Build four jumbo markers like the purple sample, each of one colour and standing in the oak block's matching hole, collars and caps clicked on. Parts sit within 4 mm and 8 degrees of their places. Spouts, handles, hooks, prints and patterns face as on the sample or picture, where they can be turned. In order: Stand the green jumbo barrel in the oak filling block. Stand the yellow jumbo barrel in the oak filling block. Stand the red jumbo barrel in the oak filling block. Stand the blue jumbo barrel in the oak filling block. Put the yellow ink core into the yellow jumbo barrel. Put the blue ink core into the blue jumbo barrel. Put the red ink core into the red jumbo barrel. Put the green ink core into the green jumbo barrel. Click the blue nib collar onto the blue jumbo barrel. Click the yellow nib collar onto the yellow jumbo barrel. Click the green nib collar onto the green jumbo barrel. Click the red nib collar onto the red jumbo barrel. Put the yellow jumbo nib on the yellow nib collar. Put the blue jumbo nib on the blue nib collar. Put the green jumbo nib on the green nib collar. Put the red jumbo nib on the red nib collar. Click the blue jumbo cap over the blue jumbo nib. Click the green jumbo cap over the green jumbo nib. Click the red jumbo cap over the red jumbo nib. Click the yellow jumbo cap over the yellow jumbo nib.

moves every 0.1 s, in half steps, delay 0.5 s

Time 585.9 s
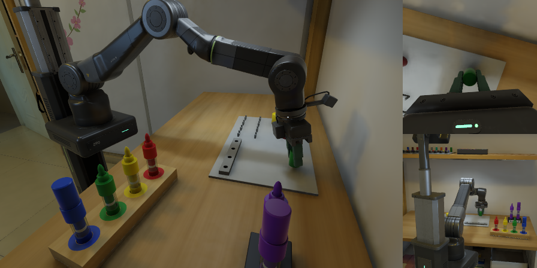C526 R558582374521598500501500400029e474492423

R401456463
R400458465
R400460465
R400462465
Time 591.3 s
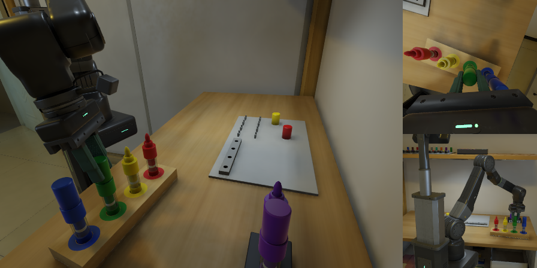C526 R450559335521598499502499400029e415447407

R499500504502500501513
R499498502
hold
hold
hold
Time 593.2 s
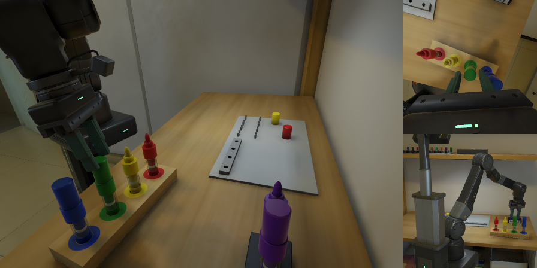C526 R451550335521598500502500400042e413445410

R585504565
R585506563
R583508563
R583512563
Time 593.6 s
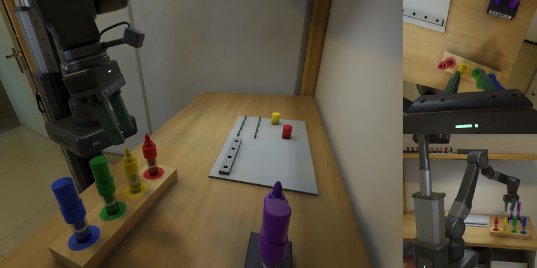C526 R463543344520598500502500400047e415442417

R583514563
R583516563
R583516563
R583518563
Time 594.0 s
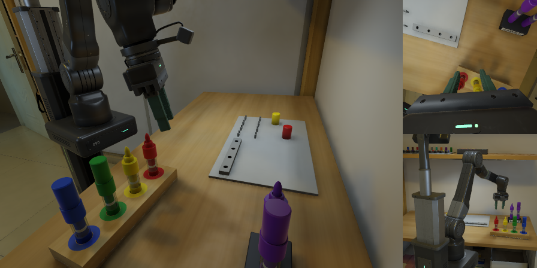C526 R482544358520598500502500400047e422441424

R583516563
R582520562
R582520560
R582522560
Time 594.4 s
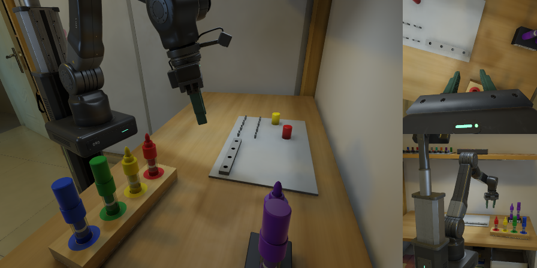C526 R500548371520598500502500400047e430444428

R582522562
R580524561
R580524561
R580526559
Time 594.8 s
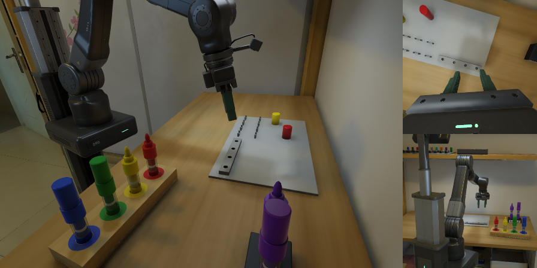C526 R519552385520598500502500400047e440448433

R580528559
R580532559
R579532559
R574534555
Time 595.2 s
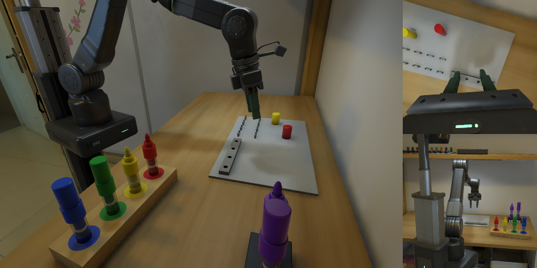C526 R537557398520598500502500400047e452455438

R566536548
R545534534
R527528520
R510518508
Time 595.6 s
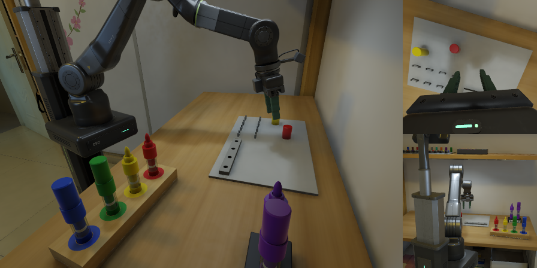C526 R554564411520598500502500400047e464465443

R501512503
R498508499
R496506499
R496502499
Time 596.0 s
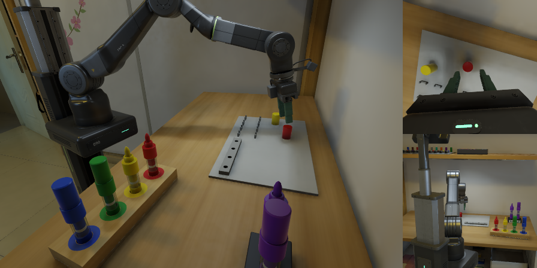C526 R567572420520598500502500400047e474477448

R496500499
hold
hold
R498498499
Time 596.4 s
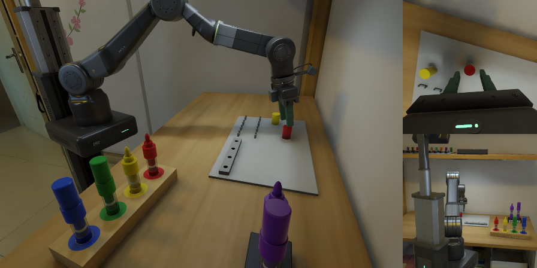C526 R568575420520598500502500400047e475480448

hold
hold
hold
R496496499
hold
R496498499
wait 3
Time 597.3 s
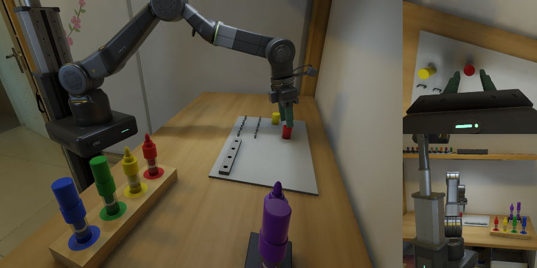C526 R568575420520598500502500400047e475480448

R500510500
R501526503
R505540504
R506542502
R504536500
R504522500
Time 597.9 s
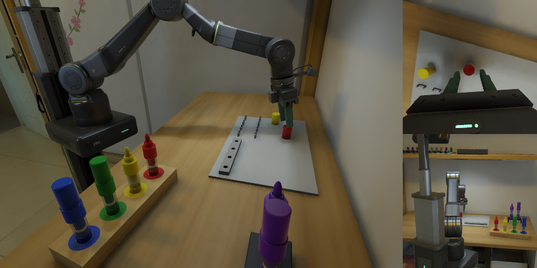C526 R568575420521598500502500400047e475480448

R502510501
hold
hold
R496498499501500498471
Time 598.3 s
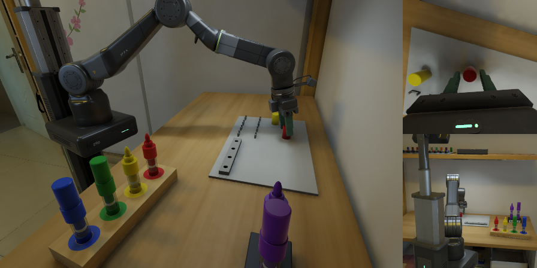C526 R569584421520598500502500400047e478485448

hold
hold
hold
hold
hold
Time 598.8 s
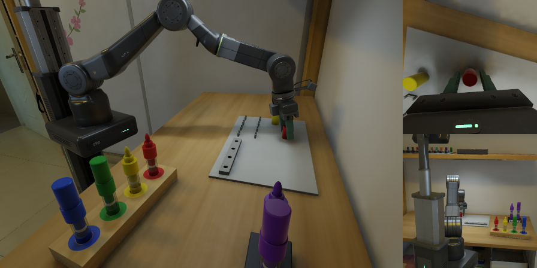C526 R570587421520598500502500400047e479487448

hold
hold
R494482498
R488464493
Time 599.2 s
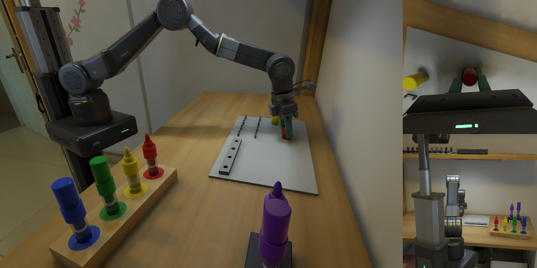C526 R570587421521598501502500400029e479487448

R466452483
R442450472
R426448464
R419450459
R414454456
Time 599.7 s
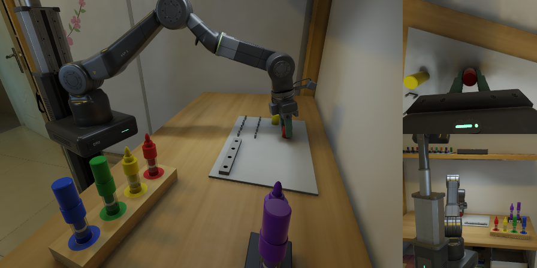C526 R569584420521598500502500400029e479486448

R413456457
R412460457
R412460457
R412462455
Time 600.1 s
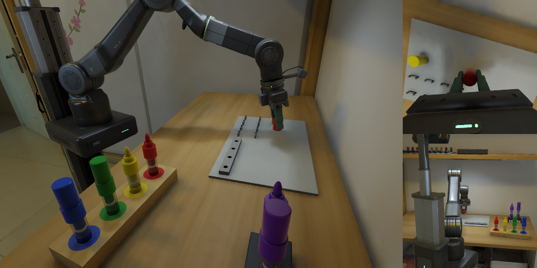C526 R557574414522598500502500400029e470473445

R410462454499500502500
R410464454
R410464456
R410466456
